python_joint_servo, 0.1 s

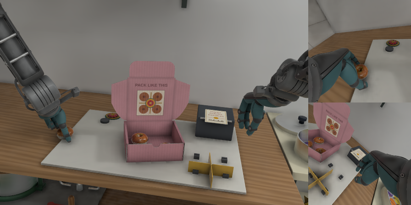R joints -66 20 -11 120 -165 10 163, 108 -167 129, 8 9 -99, 90 42 11, 16, tips 15 31 124, 24 62 125, 6 62 125, -10 40 66. L joints -43 52 -45 91 113 50 -10, 78 376 24, 22 -22 -95, -72 -70 0, 41, tips 15 -8 125, 15 -83 126, 6 -44 74, -10 -40 66. Torso joints 678. Base. Camera -695 -104 497, 90 23 -38, 27 -96 5
right.servo_j([-1.157, 0.343, -0.196, 2.095, -2.879, 0.168, 2.846])
right.gripper.move(0.016)
right.move_thumb(0.015, 0.031, 0.124)
right.move_index(0.024, 0.062, 0.125)
right.move_middle(0.006, 0.062, 0.125)
right.move_ring(-0.010, 0.040, 0.066)
left.servo_j([-0.744, 0.915, -0.788, 1.597, 1.973, 0.869, -0.175])
left.gripper.move(0.041)
left.move_thumb(0.015, -0.008, 0.125)
left.move_index(0.015, -0.083, 0.126)
left.move_middle(0.006, -0.044, 0.074)
left.move_ring(-0.010, -0.040, 0.066)
torso.move(0.678)
base.move(0.000, 0.000, 0.000)

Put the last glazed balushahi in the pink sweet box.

right.move_index(0.024, 0.063, 0.125)
right.move_middle(0.006, 0.063, 0.125)
right.move_ring(-0.010, 0.040, 0.065)
left.gripper.move(0.036)
left.move_thumb(0.015, -0.011, 0.125)
left.move_index(0.015, -0.079, 0.126)
left.move_middle(0.006, -0.043, 0.073)
